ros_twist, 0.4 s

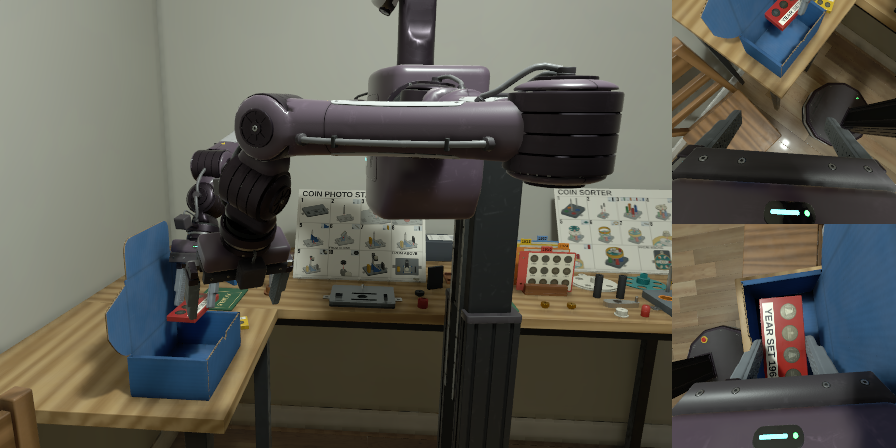R 487 41 941, 7 42 -91, 98 -18 0, 55. L 364 305 1045, 21 -45 -87, -90 -43 0, 110. Base. Camera 257 959 1304, -5 -97 -22, -100 5 1

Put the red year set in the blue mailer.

right_twist: {linear: {x: 0.016, y: 0.045, z: -0.016}, angular: {x: -0.01, y: 0.02, z: 0.12}}
right_gripper: {position: 0.046}
left_twist: {linear: {x: -0.001, y: -0.001, z: 0.001}, angular: {x: 0.00, y: 0.00, z: 0.00}}
left_gripper: {position: 0.110}
cmd_vel: {linear: {x: 0.000, y: 0.000}, angular: {z: 0.000}}
